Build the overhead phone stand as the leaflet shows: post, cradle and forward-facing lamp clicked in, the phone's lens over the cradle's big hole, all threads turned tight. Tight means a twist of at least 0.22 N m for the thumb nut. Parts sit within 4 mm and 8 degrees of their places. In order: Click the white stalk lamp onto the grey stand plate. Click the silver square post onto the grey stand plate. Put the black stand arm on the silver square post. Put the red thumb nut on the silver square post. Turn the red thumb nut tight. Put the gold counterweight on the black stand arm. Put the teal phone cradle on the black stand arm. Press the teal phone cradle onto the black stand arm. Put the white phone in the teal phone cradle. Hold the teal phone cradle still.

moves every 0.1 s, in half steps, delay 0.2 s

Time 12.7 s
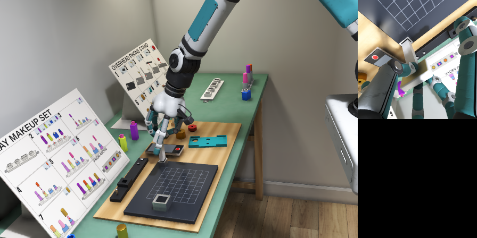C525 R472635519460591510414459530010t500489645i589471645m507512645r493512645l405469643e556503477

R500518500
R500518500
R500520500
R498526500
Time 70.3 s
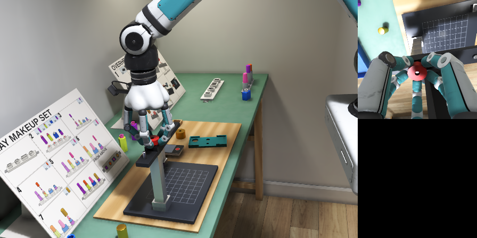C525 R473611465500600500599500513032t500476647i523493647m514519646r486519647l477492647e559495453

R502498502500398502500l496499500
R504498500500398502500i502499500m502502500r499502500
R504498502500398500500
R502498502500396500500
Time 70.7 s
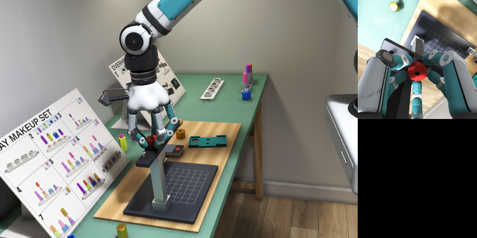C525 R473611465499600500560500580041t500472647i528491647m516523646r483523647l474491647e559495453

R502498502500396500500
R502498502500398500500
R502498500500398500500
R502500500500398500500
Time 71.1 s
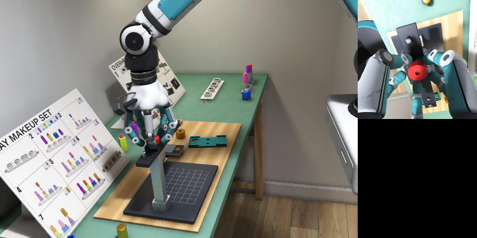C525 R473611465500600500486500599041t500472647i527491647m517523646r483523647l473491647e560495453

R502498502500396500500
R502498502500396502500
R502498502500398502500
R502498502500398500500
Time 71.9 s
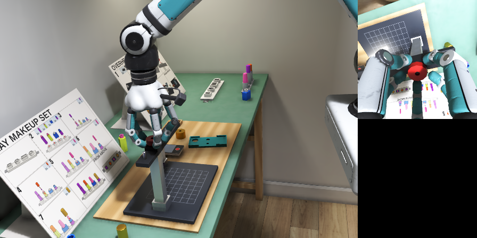C525 R473611465499600500401499487041t500472647i527491647m517523646r483523647l473491647e560495453

R502498500
hold
R502498502500500500500
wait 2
R502500502t500504500i496501500m498497500r502497500l503501500
Rt500506500i495502500m497496500r503496500l505502500
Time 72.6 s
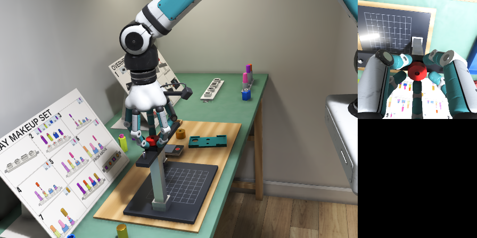C525 R473611464500600500408500461041t500472647i527491647m517523646r483523647l473491647e559495453

Rt500506500i495502500r503496500
Rt500506500i494502500m497496500r503496500l505502500
Rt500501500i494502500m497496500r503496500l505502500
R502498502502508500500t500502499i498500499m500499499r501499499l501500499
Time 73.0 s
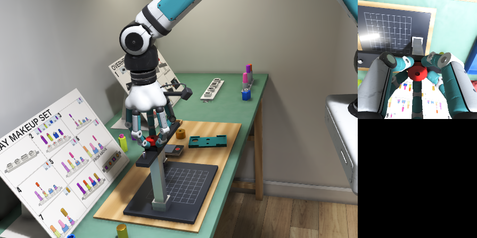C525 R473611465500600500408500461033t500476647i523493647m515520647r485520647l476492647e559495453

R500498502502542500500t500505497i494502496m497495497r504495497l506502497
R502500500500576500500t500509495i489504493m494492494r506491494l510503494
R502498502498594502500t500511495i486505493m491490494r508488493l513504493
R502496502500598502500
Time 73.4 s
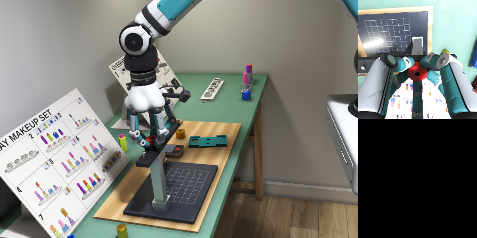C525 R473611465500600501402500482030t500478647i521493647m514519646r487519647l478493647e559495453

R502496502500598500500i487505494r507489494l512503494
R500496502500598500500i487506493
R502496502500598502500
R502498502500594502500
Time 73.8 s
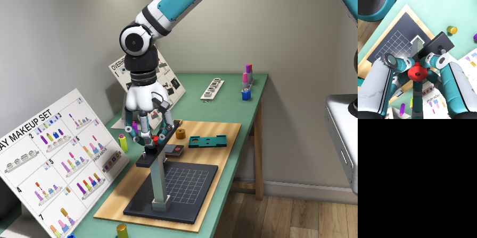C525 R473611464500600500415500553028t500479647i521493647m514518646r487518646l479494646e559495453

R502498502500580500500
R502496502500566500500
R502496502500558502500
R502496502500556502500i488506493r506488493l513502494
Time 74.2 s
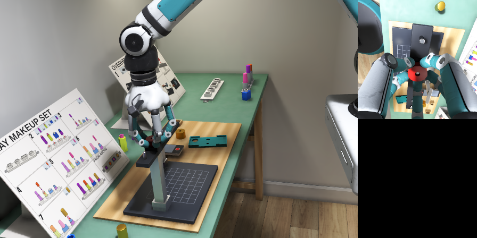C525 R473611464500600501465500594029t500479647i521493646m513519646r487518646l479494646e559495453

R502496502500556500500
R502496502500558500500
R502496502500558500500
R502496502500556502500
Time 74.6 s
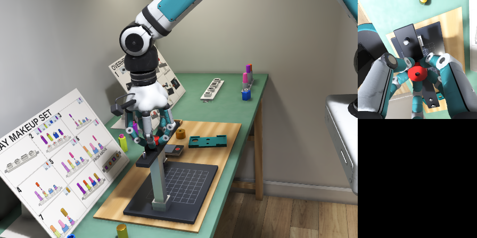C525 R473611464500600501502499600028t500479647i521493646m514518646r487518646l479493646e559495453

R502496502500556502500
R502496504500558500500i488508493r504487494l513501494
R502496504500558500500
R502496502500554500500i489511494m489492494l512499495
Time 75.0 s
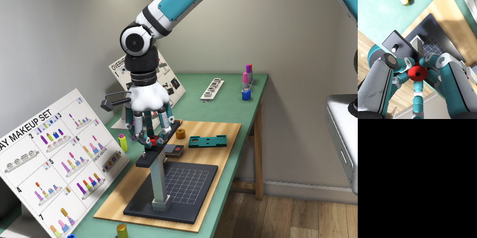C525 R473611464499600501548500588028t500479647i520491646m515517646r489519646l479494646e559495453

R502496502500534500500i489512493m488493494r502485493
hold
R504496504500504502500i490513493m487494494r500483494l512498495
hold
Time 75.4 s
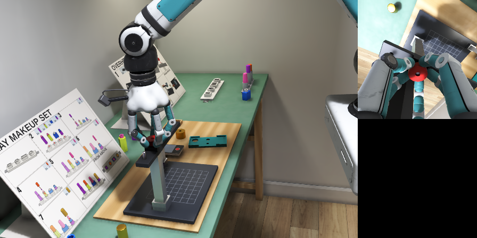C525 R473611464500600501572500569029t500479647i520491646m516517646r490520646l479494646e559495453

hold
Rt500507497i491506495m492494496r503490495l509499496
R502498502t500503499i497501499m497498499r500496499l503500499
Rt500500499i499497500m501500500r500501500l500501500
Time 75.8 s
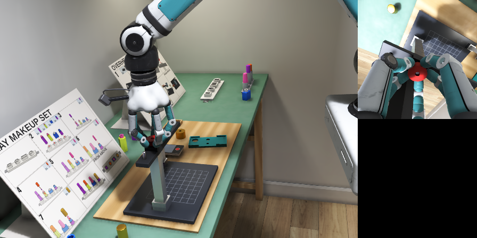C525 R473611464499600501572500569028t500478647i521494646m514517646r489520647l479493646e560495453

R502494502i500497500m501501500r499501500l499500500
R502478504t500500499
R504458508500502504500t500500499i500498500m501501500r499501500
R509444526505504518500t500498500i503499500m502503500r498502500l498499499
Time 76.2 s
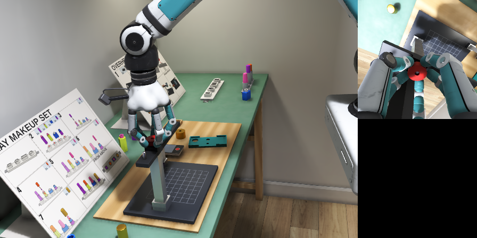C525 R473611465499600501573500569032t500476647i522492647m516517646r489521647l477494647e560495453

R513444546509504530500t500493500i507499500m503506500r495505500l494498500
R514456562511506538500t500490500i510499500m505509500r493506500l491496500
R514472576511506542500t500489500i511498500m506511501r491508500l489496501
R517490600513508540500t500490500i511498500m506510500r492508500l489496500
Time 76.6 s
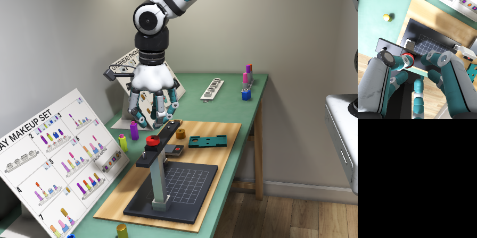C525 R474600470487599504574507567037t500474647i524490647m517520646r487523647l475493646e570489453

R520506621513512534500m503506500r495505500l493497500
R518520630511514522500
R518532632508514512500
R518542630508512504500
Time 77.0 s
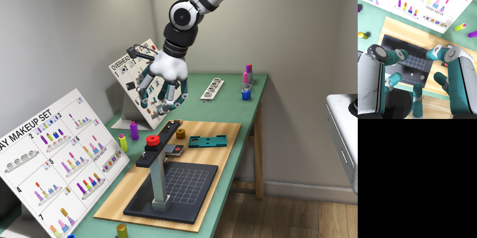C525 R476598495458590516574523563062t500461647i537488647m524531646r477532647l463488646e582485455

R518546628506512500500
R516550626504514496500
R516554626502514494500
R516562622498512488500
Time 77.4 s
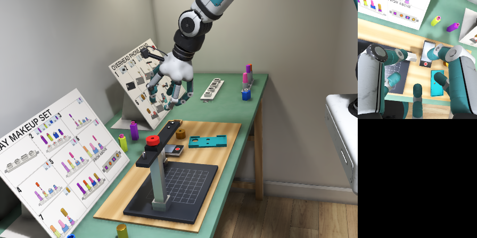C525 R479606519457588523578523558063t500461647i538488647m524532646r477532647l462487646e576489464

R516566618494512484500
R513574612487512478500
R513580604481510473500
R511578586477508471500
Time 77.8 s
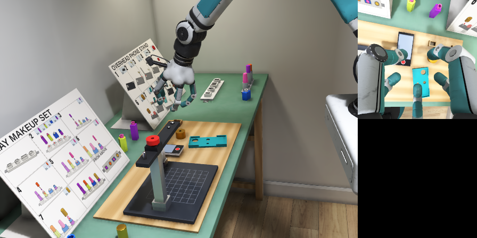C525 R483621549469592524586516548063t500461647i538488647m524532646r477532647l462487646e565499480

R508570568475506471500
R506572552477504475500
R505580540481504479500
R503572522490502486500
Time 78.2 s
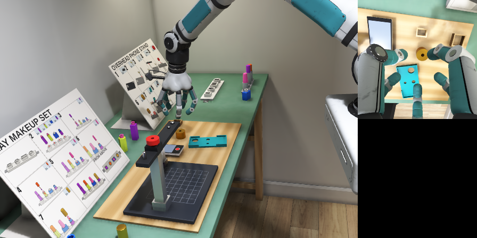C525 R485638567492599507591505541063t500461647i538488647m524532646r477532647l462487646e553520498

R500554508
R500528500
R502508498
hold
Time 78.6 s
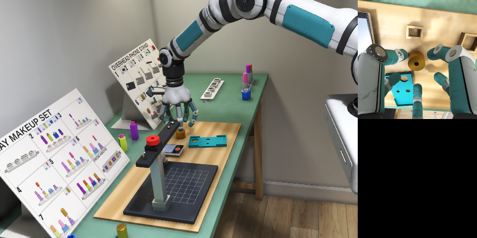C525 R486653571500600500592500540063t500461647i538488647m524532646r477532647l462487646e547539507

hold
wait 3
R500496496
hold
R502498496
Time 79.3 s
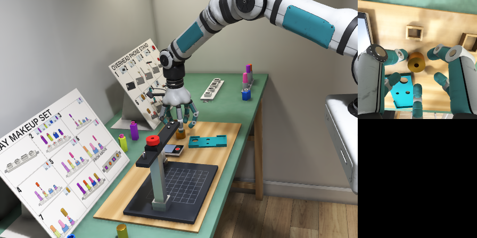C525 R486653571500600500592500540063t500461647i538488647m524532646r477532647l462487646e547539507

hold
hold
R502510498498502500500t500502500i498501500m499499500r501498500l502501500
R502522498t500505500i495502500m497497500r503495500l504502500
R502528498l504502500
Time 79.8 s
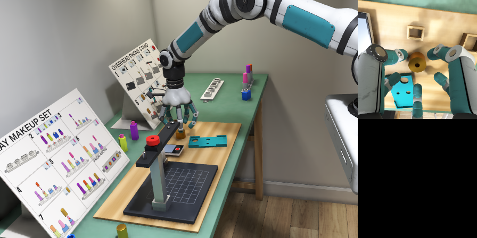C525 R486653571500600500592500540063t500461647i538488647m524532646r477532647l462487646e547539507

R502524498t500505500i495502500m497496500r503496500l504501500
R502518498t500505500i495502500m497496500r503496500l505501500
R502510500t500505500i495501500m497496500r503496500
Rt500505500i495501500m497496500r503496500l504502500
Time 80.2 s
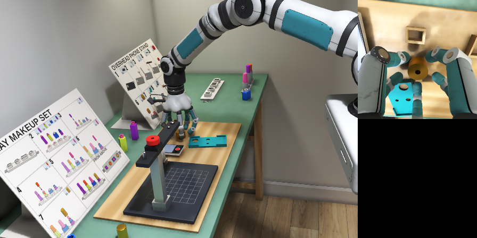C525 R486660571500600499592500539052t500466647i533490647m521528646r480527647l467489646e546543508

Rt500505500i495501500m497496500r503496500l504502500
Rt500505500i495502500m497496500r503495500l504502500
Rt500505500i495502500m497496500r503495500l505501500
Rt500505500i495502500m497496500r503495500l505501500
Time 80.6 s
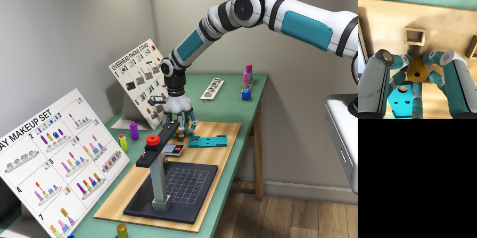C525 R486661571500600499592500539040t500473647i527491647m517524647r484523647l471491647e546544508

Rt500501500i494502500m497496500r503495500l505501500
Rt500499500i499500499m497496500r501499499l505502500
Rm500500499l502501500
Rt500506498i493503497m497496498r505494497l505502498
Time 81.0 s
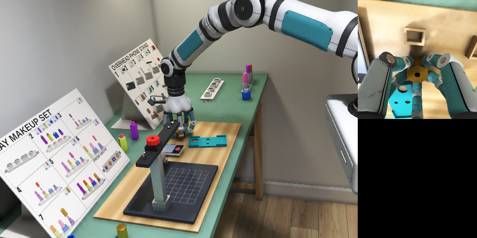C525 R486661571500600499592500539033t500476647i523493648m514520647r485519648l476492647e546544508

Rt500510496i487504494m494491494r508489494l510503494
Rt500512495i483506492m491488493r510486492l514505492
R502496498i484505492
R500490498
R500484498l512504494
R502476498
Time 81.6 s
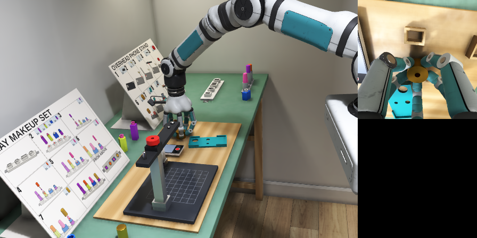C525 R486661571500600499592500539030t500477647i522493647m513519646r486518647l478493646e546544508

R502470498
R502464500
R500468498
hold
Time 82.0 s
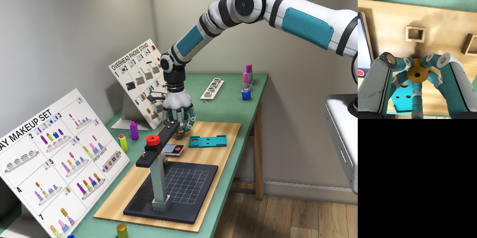C525 R486656571500600500592500539030t500477647i522493647m513519646r486518647l478493646e547541508

hold
hold
R502496500
hold
hold
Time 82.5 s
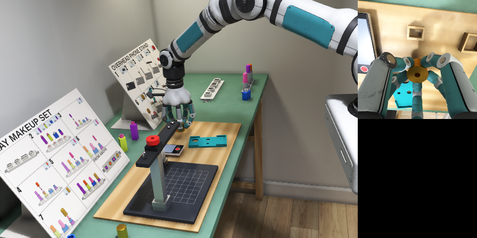C525 R486653571500600499592500539030t500477647i522493647m513519646r486518647l478493646e547539507

Rl512505494
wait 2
R502482486500498500500
R499464472500494500500
R495442452502490500500
R492428434500488500500
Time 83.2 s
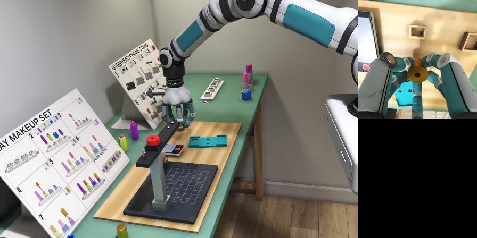C525 R486651569500600499591500540030t500477647i522493647m513519646r486518647l478493646e547538507

R489416418500484500500
R487414408500482500500
R487414400500480498500i485506493r510486492l511505495
R487418396498480498500
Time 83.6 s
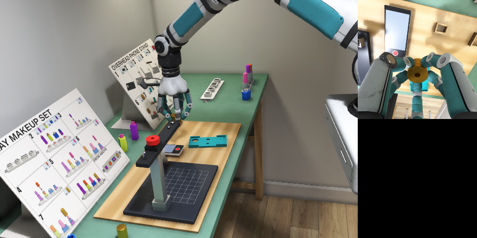C525 R483636554500600500587500550030t500477647i522493647m513519646r486518647l478493646e549523497

R485424394498480500500
R485428392498478500500
R485432390498478500500
R485436388500478500500
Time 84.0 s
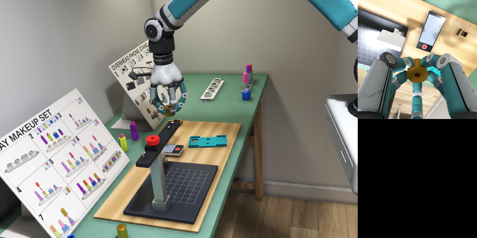C525 R481621535500600500579500561030t500477647i522493647m513519646r486518647l478493646e553508483

R484442384500478500500
R484444382498476500500
R486448384498476500500
R484450384498476500500
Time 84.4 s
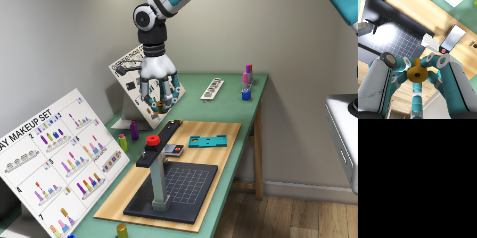C525 R476606507500600501566500575030t500477647i522493647m513519646r486518647l478493647e559498469

R484456380498476500500
R484464378498476500500i484506492m493488494r511486491
R484480378498476500500
R484498380498476500500
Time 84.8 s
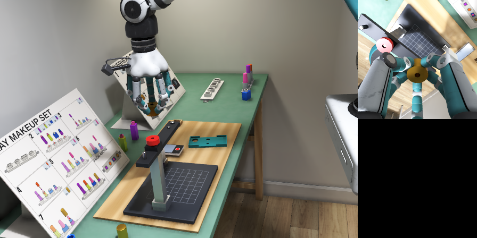C525 R473596480499600500551500586030t500477647i522493647m513519646r486518647l478493647e564493459

R487522396500480500500
R490540420500484500500
R495542454498490500500
R500536484
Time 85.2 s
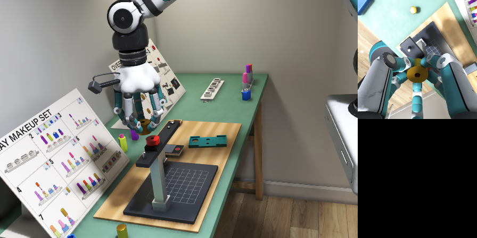C525 R469598456500600501536500593030t500477646i522493647m513519646r486519647l478493646e563493450

R502520498
hold
hold
hold
